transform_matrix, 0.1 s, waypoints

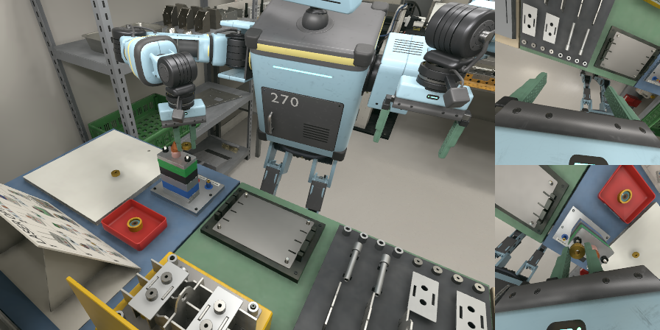R 408 -228 200, 0 0 -100, 70 -72 0, 27. L 371 290 342, 0 0 -100, 0 -100 0, 110. Base. Camera 950 191 648, -73 -31 -61, -42 91 3
right matrix: 0.717 0.697 0.003 0.408 0.697 -0.717 0.004 -0.228 0.005 -0.001 -1.000 0.200; gripper: 0.027
left matrix: 1.000 0.001 0.003 0.371 0.001 -1.000 -0.002 0.290 0.003 0.002 -1.000 0.342; gripper: 0.110
base: 0.000 0.000 0.000

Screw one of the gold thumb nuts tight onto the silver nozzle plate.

right matrix: 0.718 0.696 0.003 0.409 0.696 -0.718 0.005 -0.227 0.005 -0.001 -1.000 0.198; gripper: 0.025
left matrix: 1.000 0.002 0.001 0.371 0.002 -1.000 0.000 0.290 0.001 0.000 -1.000 0.342
